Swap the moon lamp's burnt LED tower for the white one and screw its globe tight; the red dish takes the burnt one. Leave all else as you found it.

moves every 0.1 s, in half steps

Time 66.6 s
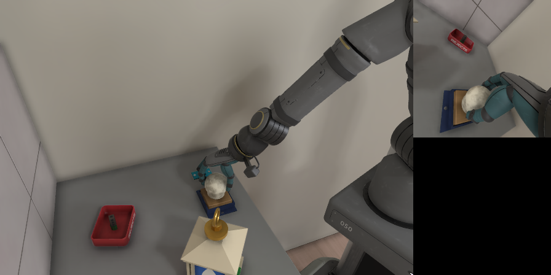C535 R506627384499600500408499540050t514509605i518571606m504571605e583522366

R498498500500574500500
R498500500500598498500
R498500498500616498500
R500500498500624498500
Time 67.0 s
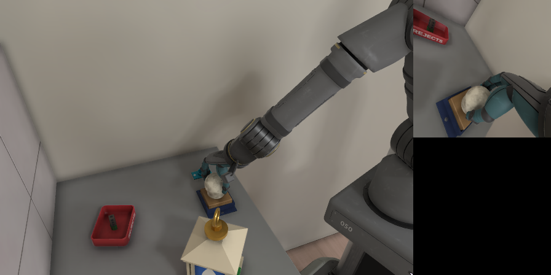C535 R506627385500600500438500579050t514508605i518570606m504570605e580524362

R500500498500628500500
R500500498500628500500
R500500498500628502500
R498500498500628500500
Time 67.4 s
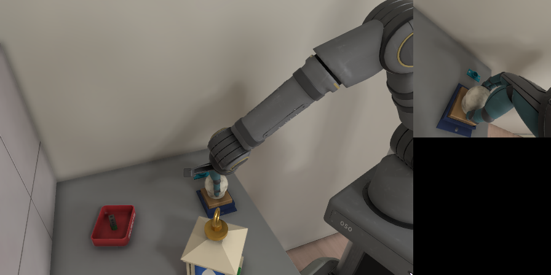C535 R506627385500600500501500600050t513508605i518570606m504570605e570529359

R498500498502626500500
R500502498502620500500e431560523
R500502498502602500500e444552539
R502500500500580500500
